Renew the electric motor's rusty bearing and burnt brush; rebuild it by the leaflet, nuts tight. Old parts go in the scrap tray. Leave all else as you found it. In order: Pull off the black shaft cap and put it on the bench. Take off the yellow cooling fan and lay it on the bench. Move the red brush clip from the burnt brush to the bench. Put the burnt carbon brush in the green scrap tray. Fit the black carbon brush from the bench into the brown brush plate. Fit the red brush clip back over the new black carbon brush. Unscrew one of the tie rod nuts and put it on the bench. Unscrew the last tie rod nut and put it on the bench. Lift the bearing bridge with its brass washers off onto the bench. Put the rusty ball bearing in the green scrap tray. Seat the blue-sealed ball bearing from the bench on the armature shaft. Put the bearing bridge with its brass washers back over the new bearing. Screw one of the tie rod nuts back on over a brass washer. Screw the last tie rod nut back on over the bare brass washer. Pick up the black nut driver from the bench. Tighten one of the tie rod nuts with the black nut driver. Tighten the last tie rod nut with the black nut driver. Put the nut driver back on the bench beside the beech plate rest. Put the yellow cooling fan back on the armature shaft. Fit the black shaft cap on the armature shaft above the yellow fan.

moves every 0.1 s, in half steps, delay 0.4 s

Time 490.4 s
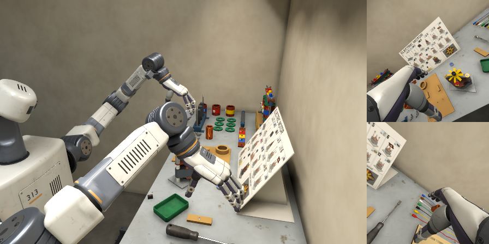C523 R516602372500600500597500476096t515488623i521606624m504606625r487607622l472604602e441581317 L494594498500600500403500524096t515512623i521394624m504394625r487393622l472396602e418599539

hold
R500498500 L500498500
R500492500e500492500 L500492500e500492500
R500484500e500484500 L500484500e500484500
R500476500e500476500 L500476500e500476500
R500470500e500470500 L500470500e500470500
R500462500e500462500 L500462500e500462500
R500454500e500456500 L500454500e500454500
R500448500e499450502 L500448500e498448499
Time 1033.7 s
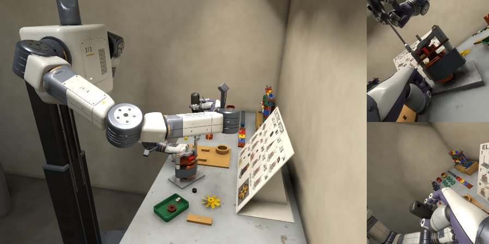C523 R513582482423513563564507577026t515522625i525563626m507564626r490543556l478541551e460570404 L507658491558577474430564531000t521456580i517454624m506456574r490459566l478461560e393612546

R501512496499514502500 Li503513494
R503512497497510501500
Li503513494
R504512500
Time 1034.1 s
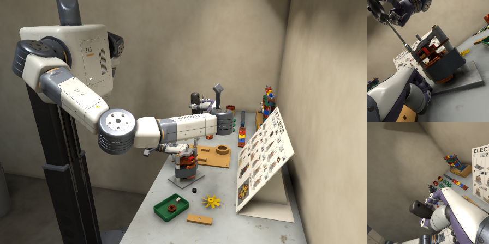C523 R512583483430512570571506570026t516522625i524563626m506564626r490543556l478541551e455572399 L507658491558577474430564531000t521456580i517453624m506456574r490459566l478461560e393612546

hold
hold
R511504498499502504500
R515500499500500506500 Li503516493
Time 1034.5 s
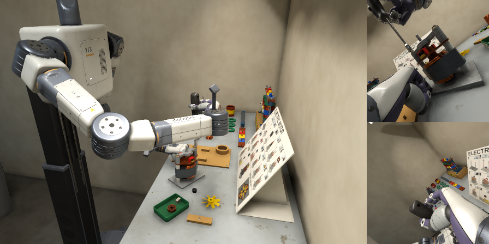C523 R512583483433513573574507566026t516522625i524563626m506564626r490543556l478541551e453573396 L507658491558577474430564531000t521456580i517452625m506456574r490459566l478461560e393612546

R515498501500486506500
R509498505499470504500
R508498507499460502500
R506502507500458500500 Li503516493
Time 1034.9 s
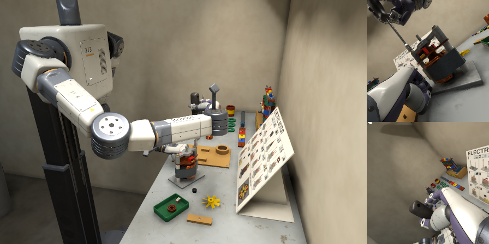C523 R513582483434512574575508566026t515522625i524563626m506564626r490543556l478541551e454573396 L507658491559577474430564531000t521456580i517451625m506456574r490459566l478461560e393612546

R507502505500460500500
R505500504500462500500
R505500504500476500500
R503500503500490500500
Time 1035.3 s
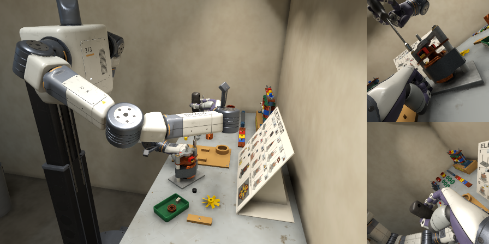C523 R513582483418511556557509582026t515522625i524563626m506564626r490543556l478541551e463568410 L507658491558577474430564531000t521456580i517452625m506456574r490459566l478461560e393612546

hold
R503502497
hold
hold
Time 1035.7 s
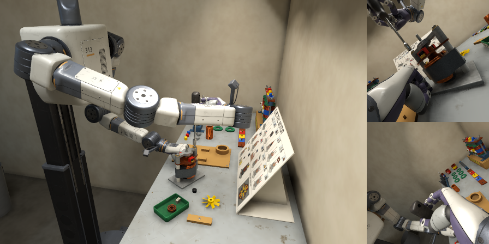C523 R513582483409511541542509590026t515522625i524563626m506564626r490543556l478541551e469563423 L507658491558577474430564531000t521456580i517453624m506456574r490459566l478461560e393612546

hold
R506502502t503528492i498489497
Li503514493
hold
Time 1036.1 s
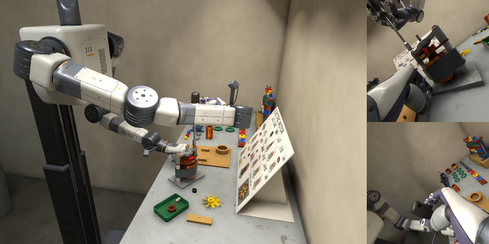C523 R512582483409511541542509591026t515522625i524563626m506564626r490543556l478541551e469563423 L507658491558577474430564531000t521456580i517453624m506456574r490459566l478461560e393612546

hold
R506506500 Li503514494
R504508500501500498500 Li503513494
R505508498501504498500
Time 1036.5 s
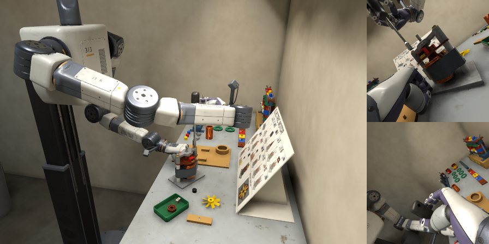C523 R512582483409511541542509591026t515522625i524563626m506564626r490543556l478541551e469563423 L507658491558577474430564531000t521456580i517452625m506456574r490459566l478461560e393612546

R506506496501510498500 Li503515494
R505506498500514500500 Li503514494
R505506498500516500500 Li503515494
R503506497499516502500e479514454 Li503515493
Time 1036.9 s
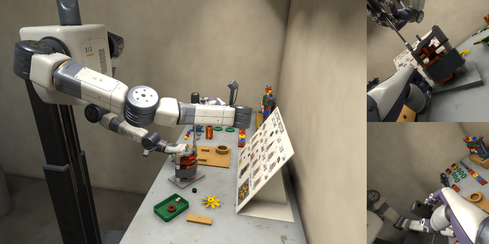C523 R512582483410512541542508590026t515522625i524563626m506564626r490543556l478541551e469563422 L507658491558577474430564531000t521456580i517451625m506456574r490459566l478461560e393612546

R501504496499516502500 Li503515493
R502502494502516501500
R507504494502516501500 Li503515493
R508504497500514500500
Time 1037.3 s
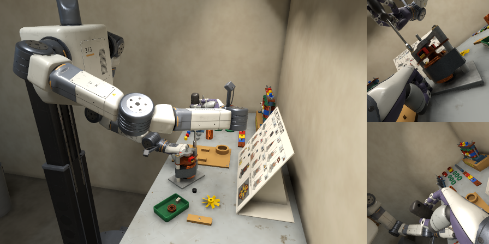C523 R512583483414513550551508585026t515522625i524563626m506564626r490543556l478541551e465567414 L507658491558577474430564531000t521456580i517453624m506456574r490459566l478461560e393612546

R508504501500514500500 Li503516493
R506504502500516500500
R502504501499516502500
R501506496499516502500
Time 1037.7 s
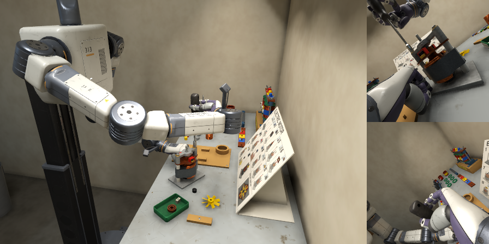C523 R512583483420512559560508580026t515522625i524563626m506564626r490543556l478541551e461569407 L507658491559577474430564531000t521456580i517452625m506456574r490459566l478461560e393612546

R502506494499516502500
R504506495500516500500
R506506496500514500500
hold
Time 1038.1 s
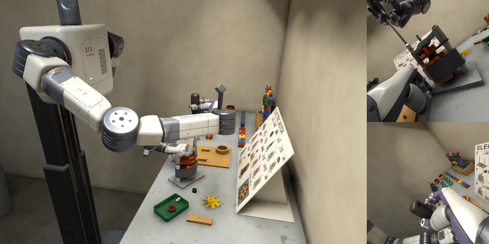C523 R512583483427512567568508573026t516523625i524563626m506564626r490543556l478541551e457572401 L507658491558577474430564531000t521456580i517452625m506456574r490459566l478461560e393612546

hold
hold
R506508500499504502500t503539485i497482493m499479489
R505508498499508502500t504546479i496478491m499475486
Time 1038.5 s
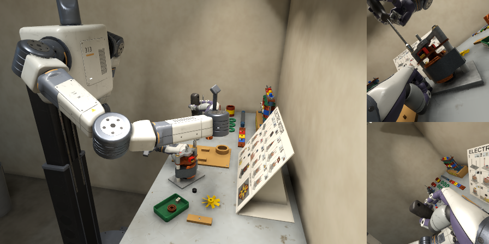C523 R512583482433512573574508567026t516523625i524564626m506564626r490543556l478541551e453574397 L507658491558577474430564531000t521456580i517452625m506456574r490459566l478461560e393612546

R503510497499514502500t504546479i496477491m498475486
R504510495500522500500
R502510494500528500500m499474486
R502506494499530502500
R501506496499530502500
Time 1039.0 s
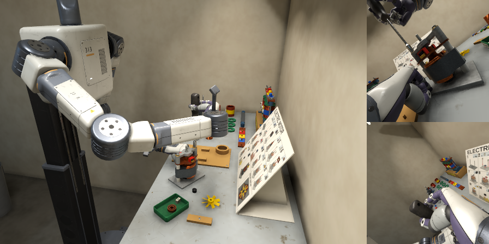C523 R512583483435511575576508565026t515524625i523563626m505564626r490543556l478541551e451575395 L507658491558577474430564531000t521456580i517452625m506456574r490459566l478461560e393612546

R503508497500530500500
R501508498500530500500
R501508498499530502500
R501508498499530502500
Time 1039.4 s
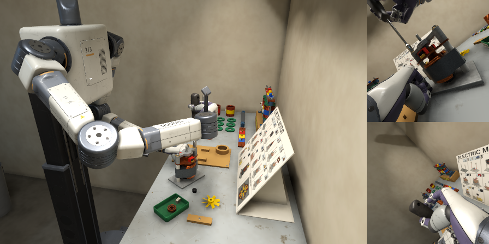C523 R512583482449511586586508550025t516524625i524563626m509564626r490543556l478541551e443577388 L507658491558577474430564531000t521456580i517452625m506456574r490459566l478461560e393612546

R501508496498530499500
R501508498498530499500
R501508498499530502500
R500508500499530502500
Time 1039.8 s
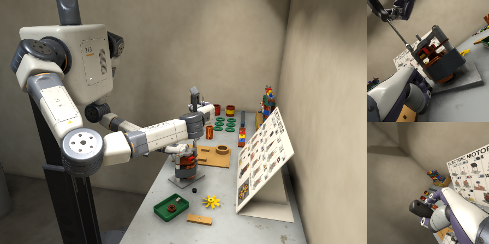C523 R512583482468511594595508532025t516524625i524563626m509564626r490543556l478541551e436578383 L507658491558577474430564531000t521456580i517452625m506456574r490459566l478461560e393612546

R500508500499530502500
R502508501500528500500
R500506500500528500500
R500508500499528502500
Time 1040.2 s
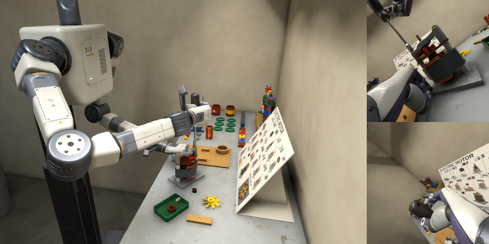C523 R512583482488511599599508511025t516524625i524563626m509564626r490543556l478541551e433574377 L507658491558577474430564531000t521456580i517452625m506456574r490459566l478461560e393612546

R503508499499530502500 Li503515493
R502508501499530502500
R500506500497528501500 Li503514493
R502506501497528501500
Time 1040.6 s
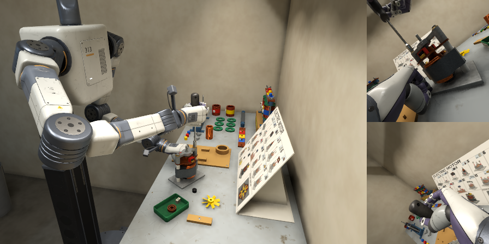C523 R511583482508511599599507491025t516524625i524563626m509564626r490543556l478541551e439556372 L507658491558577474430564531000t521456580i517452624m506456574r490459566l478461560e393612546

R501506503499528502500 Li503516492
R500506504499530502500 Li503516493
R500506504500528500500 Li504517492
R502502505500528500500
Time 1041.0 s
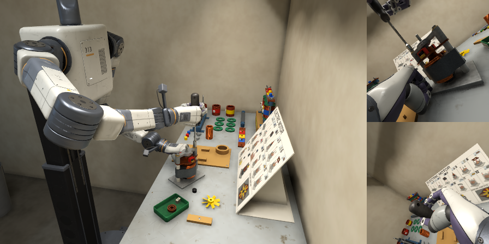C523 R511583482528511595595507471025t516524625i524563626m509564626r490543556l478541551e444552374 L507658491558577474430564531000t521456580i517451625m506456574r490459566l478461560e393612546

R503502503500528500500
R503504503500530500500
R501506503500530500500
R500506504500530500500
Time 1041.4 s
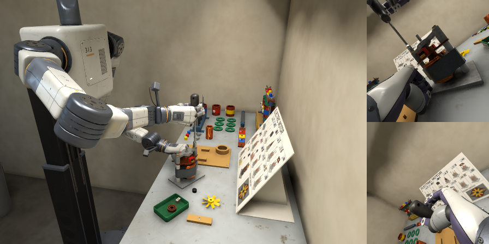C523 R511584482547512588588507452025t516524625i524563626m509564626r490543556l478541551e447556378 L507658491559577474430564531000t521456580i517451625m506456574r490459566l478461560e393612546

R502506505500530500500
R503506503500530500500
R503506503499530502500
R503506503500530500500 Li504517492
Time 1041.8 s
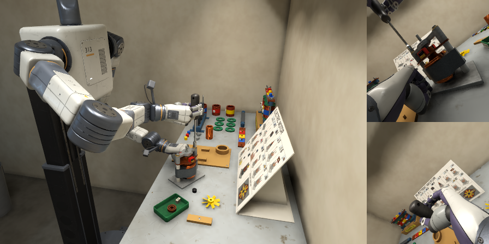C523 R511584482563512576576507436025t516524625i524563626m509564626r490543556l478541551e451562385 L507658491559577474430564531000t521456580i517452625m506456574r490459566l478461560e393612546

R504506506500530500500
R505506504500524500500t505545479i496478491m496474485
hold
hold
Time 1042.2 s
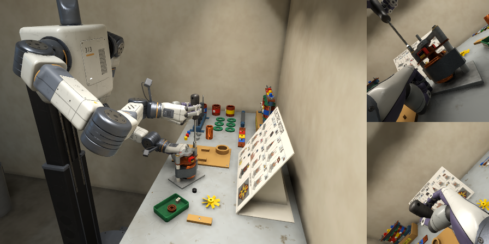C523 R511584482577512562562507422025t516524625i524563626m509564626r490543556l478541551e454570394 L507658491559577474430564531000t521456580i517452625m506456574r490459566l478461560e393612546

R506506500501502503500
hold
Li504518492
R506508500499504502500
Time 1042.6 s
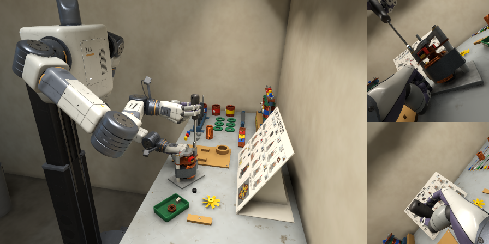C523 R511584482585511552552507415025t515524624i523564626m506565626r490543556l478541551e455573399 L507658491559577474430564531000t521456580i517451625m506456574r490459566l478461560e393612546

R506508502499508502500
R506508502501514503500e499524525 Li503517493
R505508504502518501500e494534532
R505508504500518500500e493536536
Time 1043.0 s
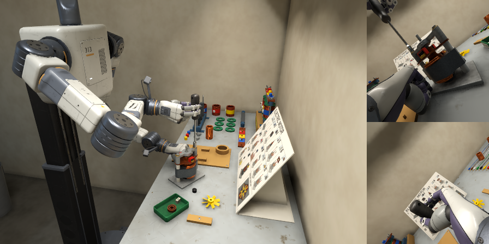C523 R511584482585511552551507414025t515524624i523564626m505565626r490543556l478541551e455573400 L507658491559577474430564531000t521456580i517452625m506456574r490459566l478461560e393612546

R504506506499518502500e493534536
R505506504501516503500
R506506502501512503500
Li503514494
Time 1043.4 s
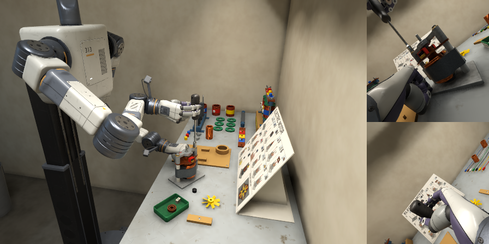C523 R511584482589511544544507410025t515524624i523564626m505565626r490543556l478541551e455578405 L507658491558577474430564531000t521456580i518454624m506456574r490459566l478461560e393612546

hold
Li503514494
hold
hold
